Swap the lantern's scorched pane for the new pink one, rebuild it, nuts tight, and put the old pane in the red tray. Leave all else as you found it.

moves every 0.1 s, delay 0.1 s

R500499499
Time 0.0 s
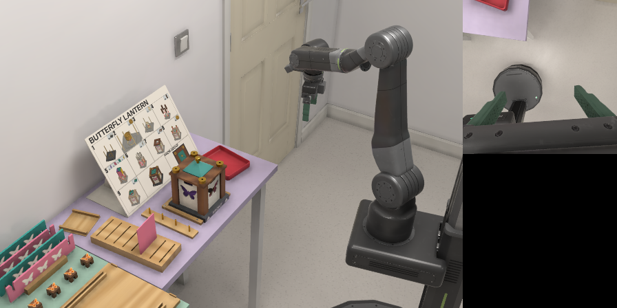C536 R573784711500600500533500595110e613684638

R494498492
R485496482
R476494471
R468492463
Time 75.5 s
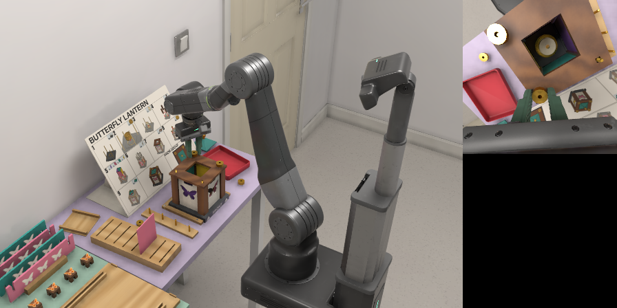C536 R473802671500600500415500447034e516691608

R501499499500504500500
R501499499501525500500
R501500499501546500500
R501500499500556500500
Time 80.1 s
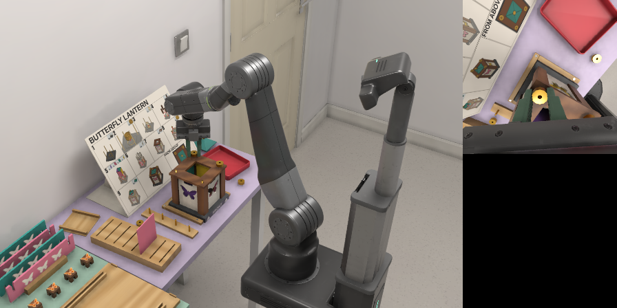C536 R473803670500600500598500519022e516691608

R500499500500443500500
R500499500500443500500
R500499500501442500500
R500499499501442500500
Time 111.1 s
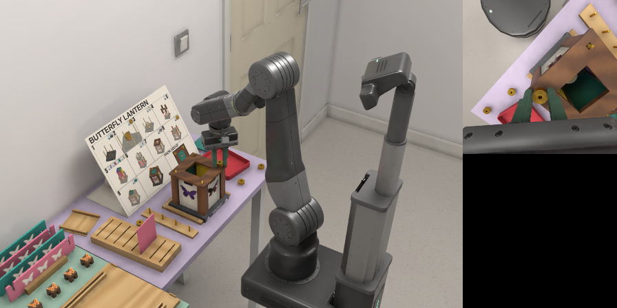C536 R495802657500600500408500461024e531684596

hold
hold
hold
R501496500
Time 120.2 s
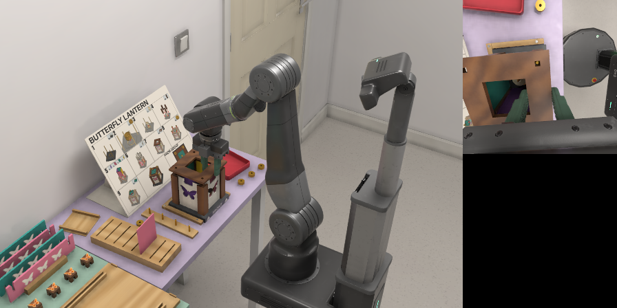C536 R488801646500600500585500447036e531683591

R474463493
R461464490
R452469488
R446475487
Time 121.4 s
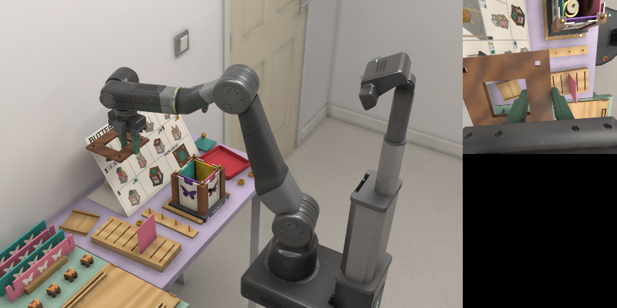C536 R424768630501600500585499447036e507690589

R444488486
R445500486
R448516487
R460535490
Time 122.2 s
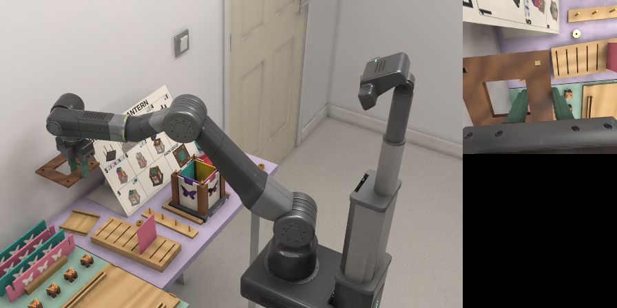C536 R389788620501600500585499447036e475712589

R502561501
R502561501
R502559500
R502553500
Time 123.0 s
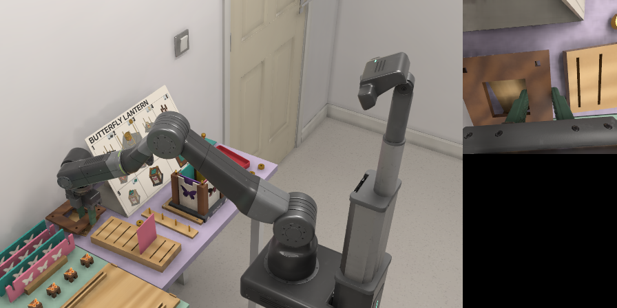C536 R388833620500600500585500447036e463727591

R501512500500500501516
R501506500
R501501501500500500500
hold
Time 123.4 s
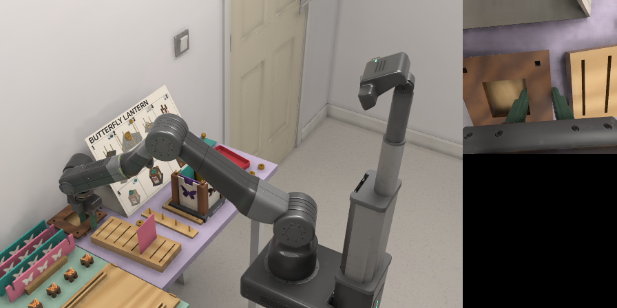C536 R389838620500600500585500447036e462729591

R501499500
hold
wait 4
R502498501
hold
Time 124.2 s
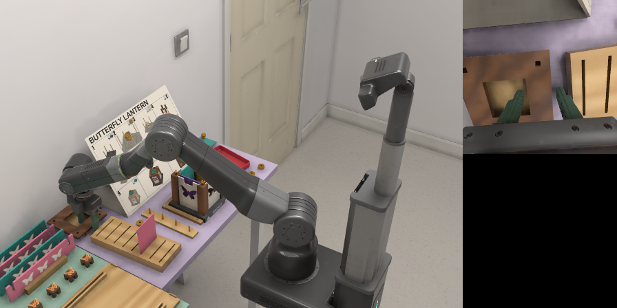C536 R389838620500600500585500447052e461729591

hold
hold
R501491500500500500461
R502480500
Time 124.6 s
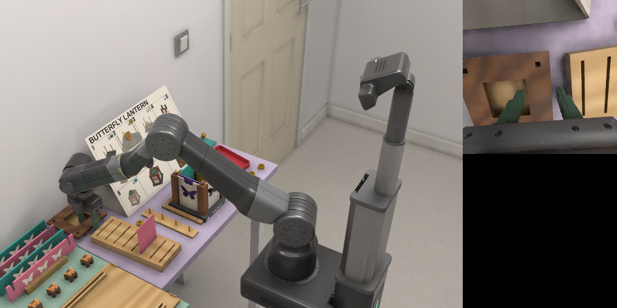C536 R389837620500600500585500447052e462729591

R507466502
R514457503
R525453506
R536456509
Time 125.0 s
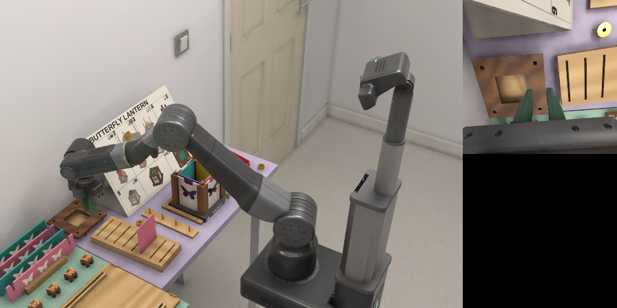C536 R393822621500600500585500447013e467721591

R544461511
R548466512
R551471513
R553476513
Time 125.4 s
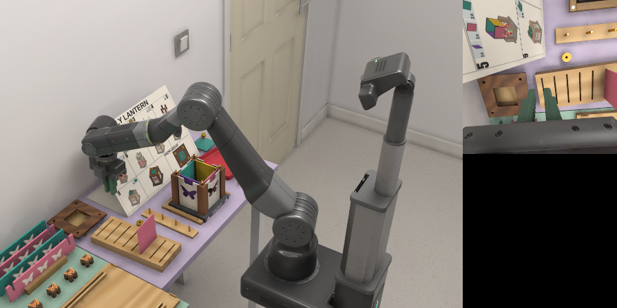C536 R412805627500600500585500447013e484705591

R554479513
R555482513
R557485514
R557487514
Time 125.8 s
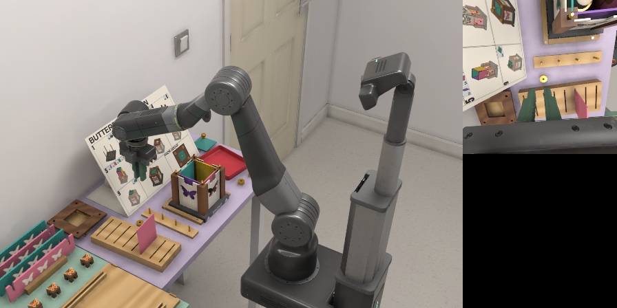C536 R435797633500600500585500447013e502693591

R558490514
R558493514
R558496514
R558500514
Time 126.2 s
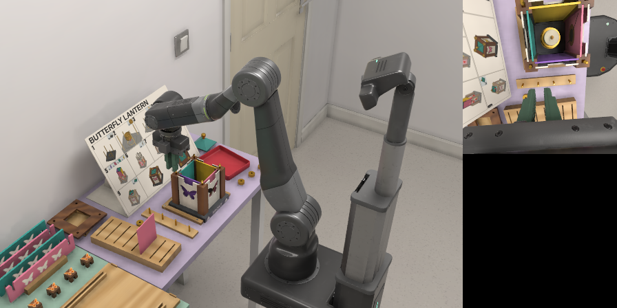C536 R461793639499600500585500447013e520686590

R556506514
R551512513
R537516509
R522517505
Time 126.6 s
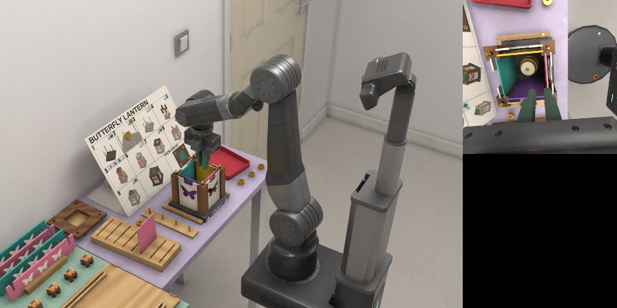C536 R483796645499600500585500447013e532683589

R510511503
hold
hold
R500500499
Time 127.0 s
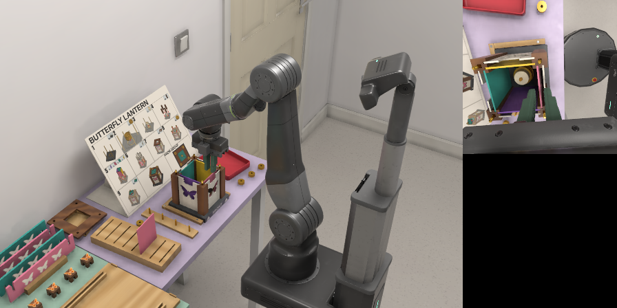C536 R487800647500600500585500447013e532683590

R500502499
R500509499
R500517499
R500520499
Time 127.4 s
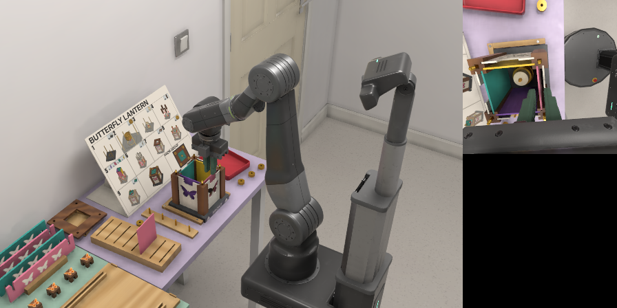C536 R487803646500600500585500447013e531683591

R499518499
R500510499
hold
hold
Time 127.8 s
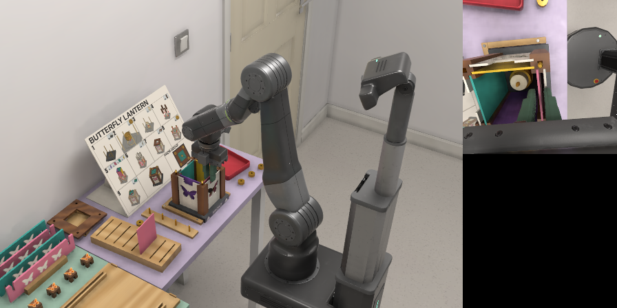C536 R487809646500600500585500447013e526685595

R500499500500500500487
R500500500
hold
hold
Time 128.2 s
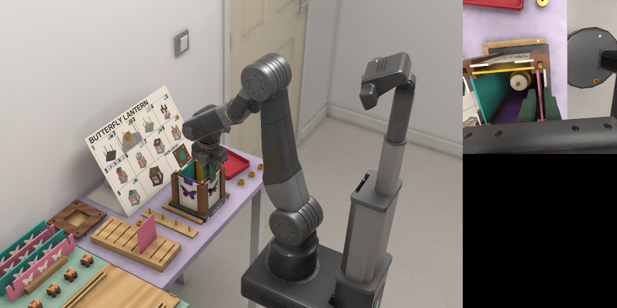C536 R487809646500600500585500447009e526685595

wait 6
R500500499
hold
hold
R500486499
R500471499
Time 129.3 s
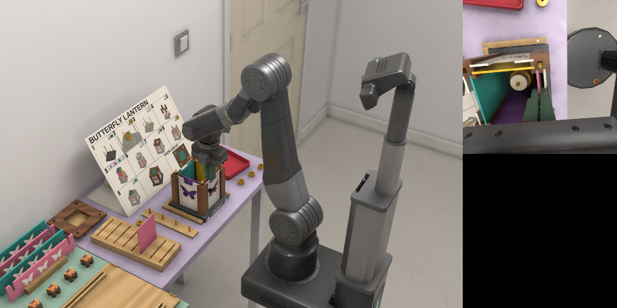C536 R487809646500600500585500447002e526685595

R501461499
R501457499
R500455499
R500455499
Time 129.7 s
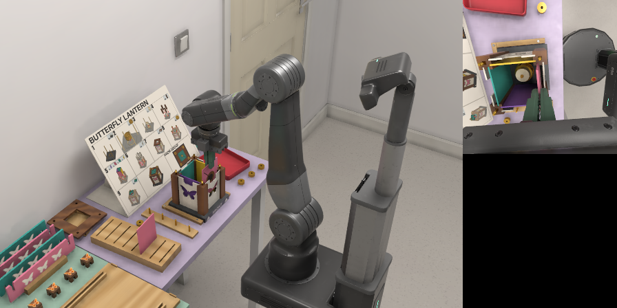C536 R487794646500600500585500447002e535682587

R500456500
R501457503500500501500
R504461519503501504500
R506468537505503508500
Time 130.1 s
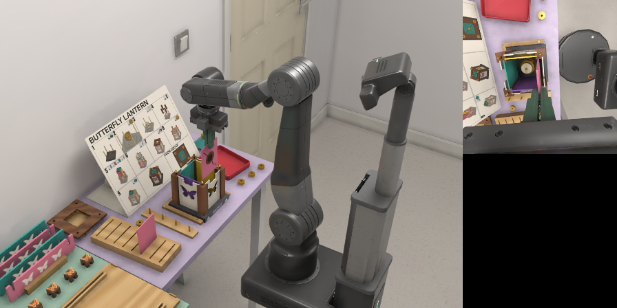C536 R487774647499600500585501447002e543680581

R508485550506504509500
R510501557507504509500
R510513559508504509500
R511520558508504510500
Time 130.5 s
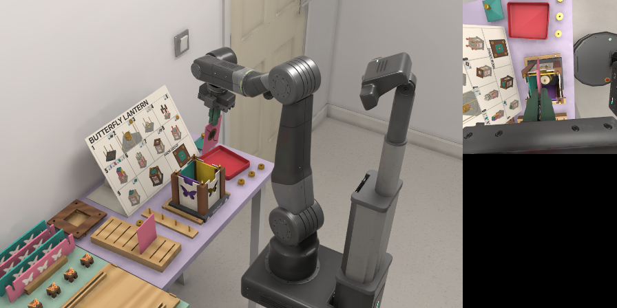C536 R490767667487599508581516444002e542681585

R510527554508504510500
R509532550509505509500
R508538545509505509500
R507544540508504509500
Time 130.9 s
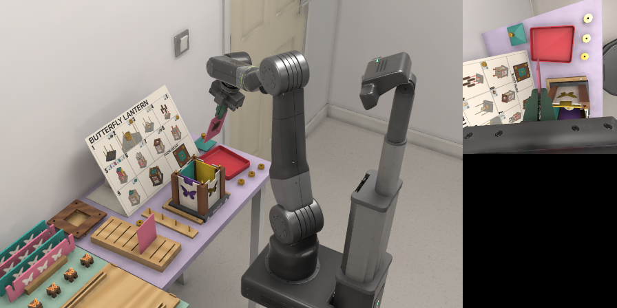C536 R494778691473594520574534441002e537684599

R505549532508504509500
R504551524508504508500
R503542513506503505500
R501531504503502502500
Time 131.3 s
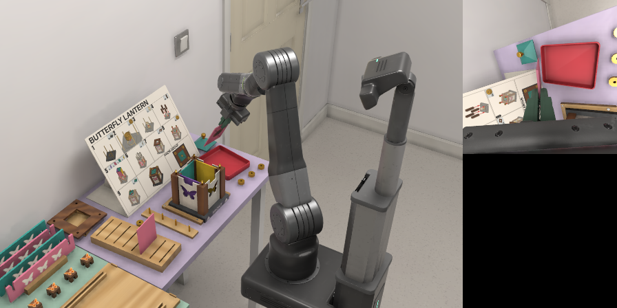C536 R496798707462587533565550442002e533689615

R500516499502501501500
hold
hold
hold
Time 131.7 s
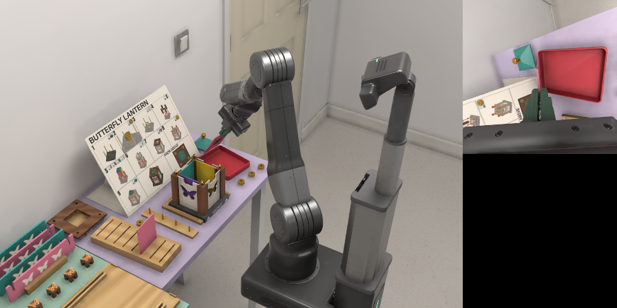C536 R496807708461585536562553443002e531692620

hold
hold
hold
R499499498
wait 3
R500507500
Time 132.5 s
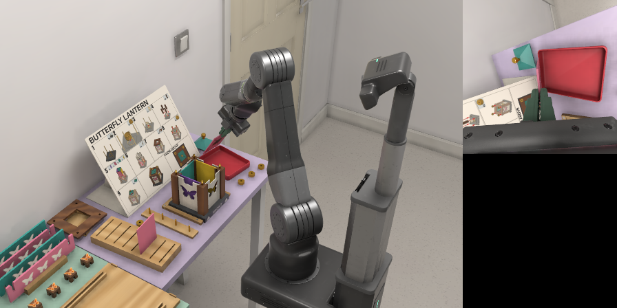C536 R496807708461585536562553443002e531692620

R499514501
R498516502
R497515501
R497513501
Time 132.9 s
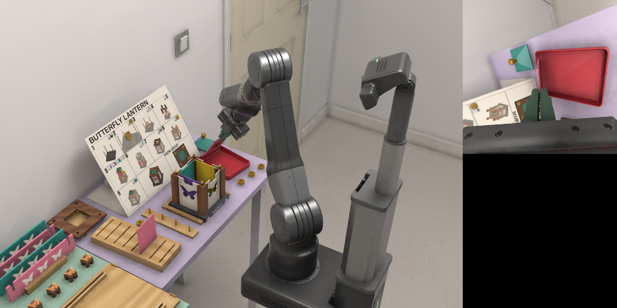C536 R495812709461585536562553442002e530694624

R498511501500500500530
R499507500
hold
hold
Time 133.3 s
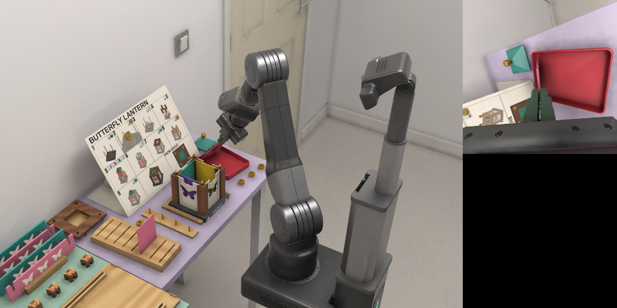C536 R494816710461585536562553443002e528696627

hold
hold
hold
hold
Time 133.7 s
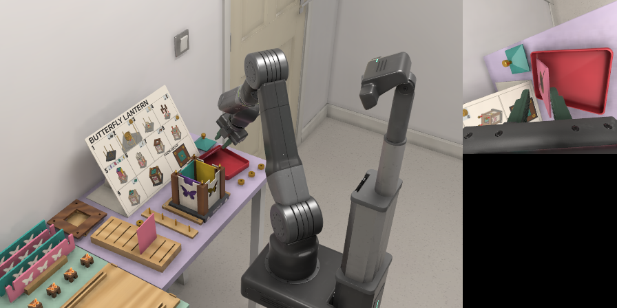C536 R494817710461585536562553442032e528696628

R501500498
R505506494
R510513490
R512517488
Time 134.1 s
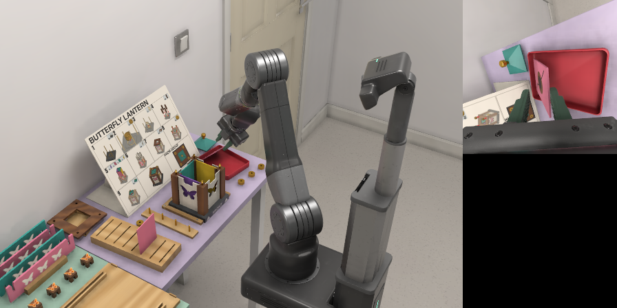C536 R496819708461585536562553442032e528697628

R511518489
R509519490
R508520491
R506521493
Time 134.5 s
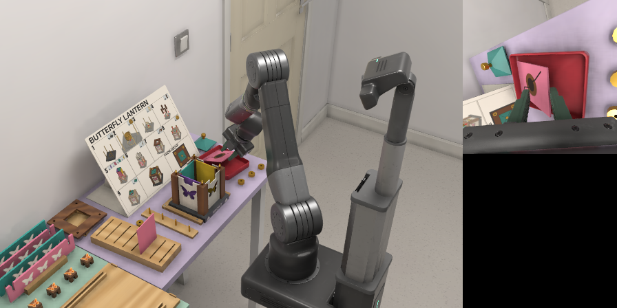C536 R500828704461585536562553442032e529698632

R505518495
R503511497
hold
R500499498
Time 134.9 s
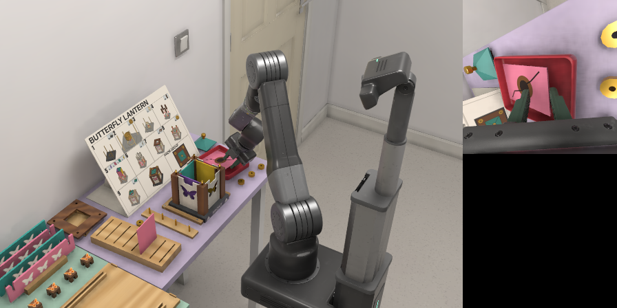C536 R502835703461585536562553442032e529702637

hold
hold
R505489495500500500492
R510477489500499500500
R513467483499498499500
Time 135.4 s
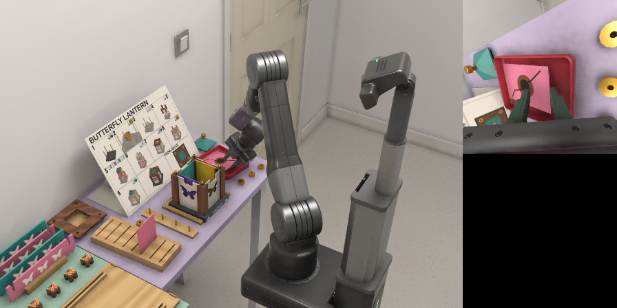C536 R503833702461585536562553442032e530701635

R514462478497498497500
R513458472496498496500
R509455467496498495500
R503456463496497495500
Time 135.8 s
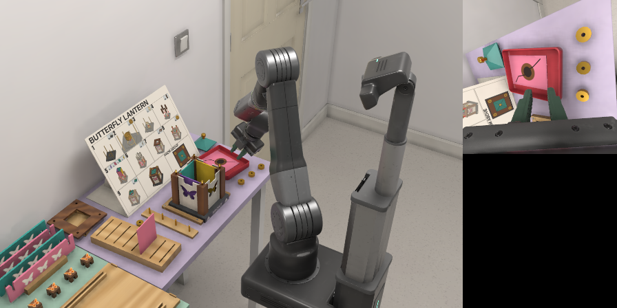C536 R509817693463587532566549443024e536690618

R497460459496497495500
R490464456496497495500
R484468454495497495500
R479474453495497495500
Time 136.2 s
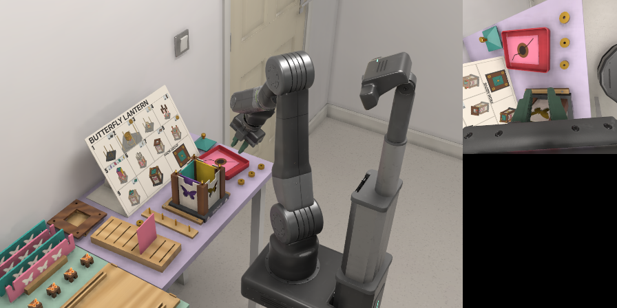C536 R508799675469592525572540443024e542682594

R474479453496497495500
R470483453496497495500
R467487453496497495500
R465491454496497495500
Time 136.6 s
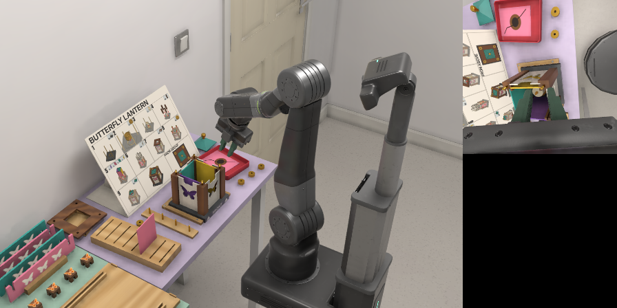C536 R500790658475595519576532444024e549680577

R463494455495497496500
R461497456495497496500
R460500457496496496500
R460503457496496495500
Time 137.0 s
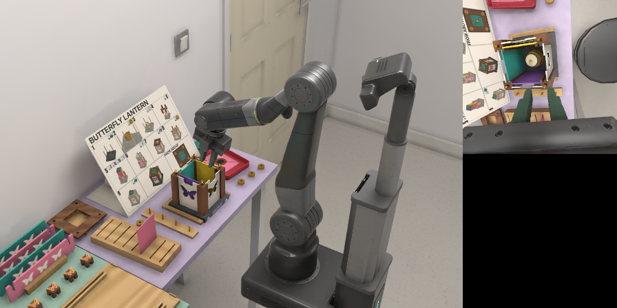C536 R483786635482598513581522445024e551680575

R459505458495497495500
R458507459495497495500
R458510460496497496500
R458513461496497496500
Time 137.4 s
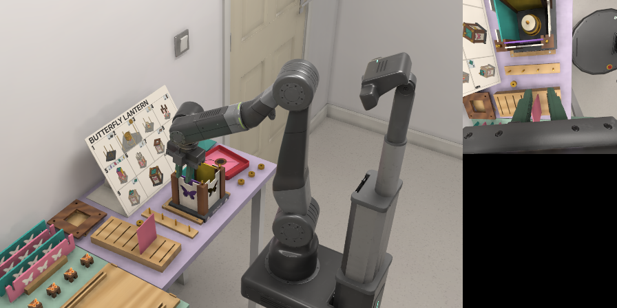C536 R466788617490599507585512449024e541680578

R459516462496497495500
R461522464496497495500
R465526469497497496500
R475524478
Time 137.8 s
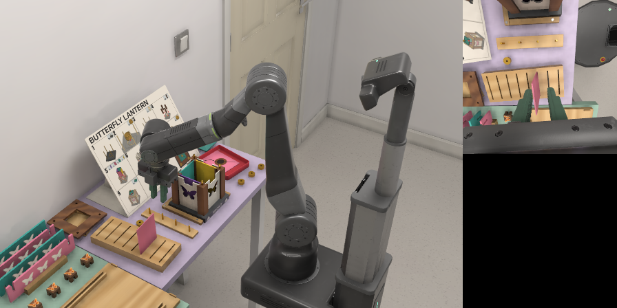C536 R448795600498600502588503452024e523684577

R485519487498499500500
R494510494
hold
hold
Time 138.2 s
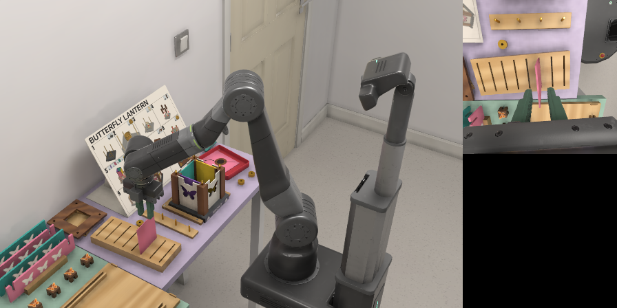C536 R441803594500600500588500453024e512687576

hold
hold
R501500500
hold
R502500501
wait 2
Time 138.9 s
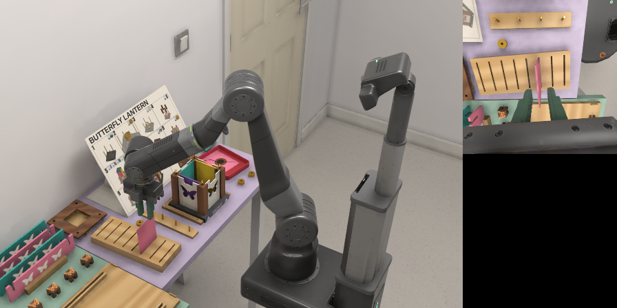C536 R441803594500600500589500453024e512687576

hold
R501509500
R501518500
R500521500
R500517499500501500500
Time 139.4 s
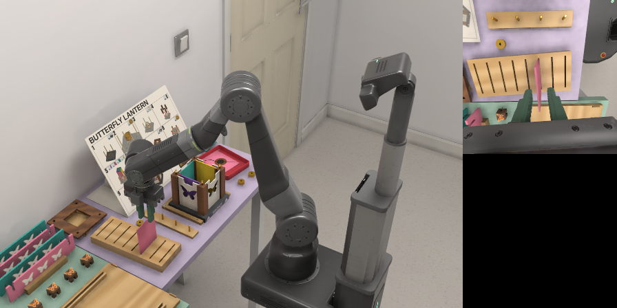C536 R441807594500600500588500453024e509688576

R501510499
hold
hold
R501499500500500500476
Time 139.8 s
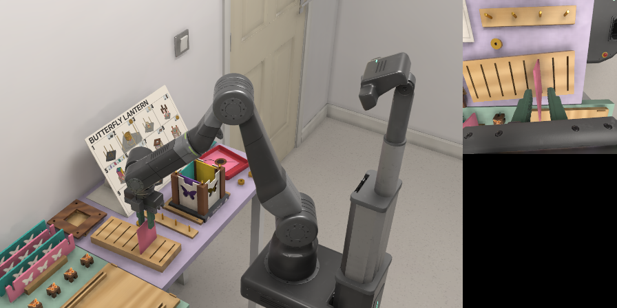C536 R441812594500600500588500453024e506690576

hold
hold
hold
hold
hold
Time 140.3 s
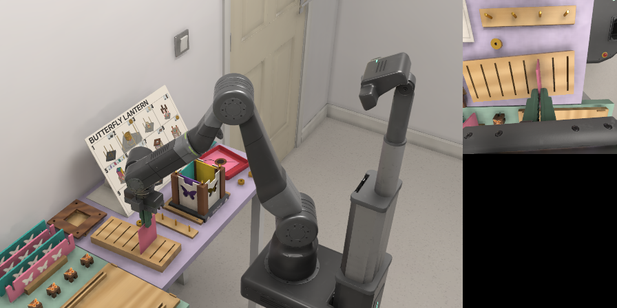C536 R441812594500600500588500453002e506690576

hold
hold
R501491501
R501483501
R501479500
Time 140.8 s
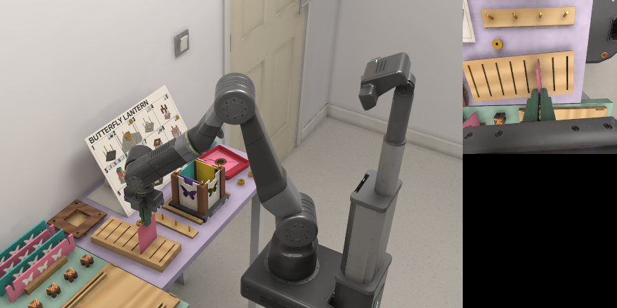C536 R441810594500600500588500453002e507689576

R502477501
R507468508499500498500
R513458517498500496500
R521456526498501495500
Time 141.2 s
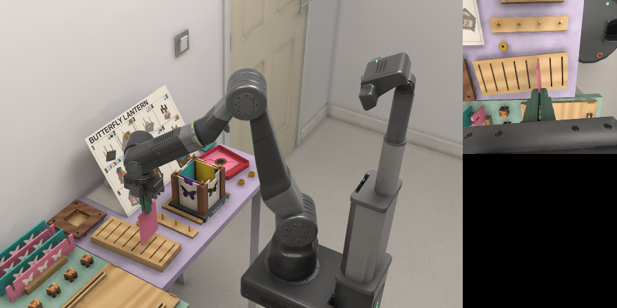C536 R442797596502600499588498453002e514687577

R526458533498501494500
R528461538497501493500
R529465541497501493500
R531468543498501494500
